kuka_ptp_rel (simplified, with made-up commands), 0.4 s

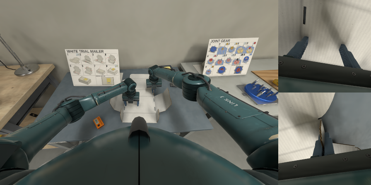R joints 72 0 -104 26 88 -69 31, 601 -118 31, 3 -11 -99, -2 -99 11, 2. L joints 51 13 -71 69 52 -84 51, 484 55 15, 0 0 -100, -2 -100 0, 79. Torso joints 478. Base. Head 0 50. Camera 103 0 602, 65 0 -76, 0 -100 0

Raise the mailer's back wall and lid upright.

R: PTP_REL {A1 4.91, A2 10.60, A3 -7.91, A4 26.40, A5 -7.46, A6 9.11, A7 20.75}
R: GRIP(0.2)
L: PTP_REL {A1 0.04, A2 0.05, A3 0.04, A4 0.10, A5 0.05, A6 -0.09, A7 0.00}
L: GRIP(80.0)
SET_torso({t1 -0.9})
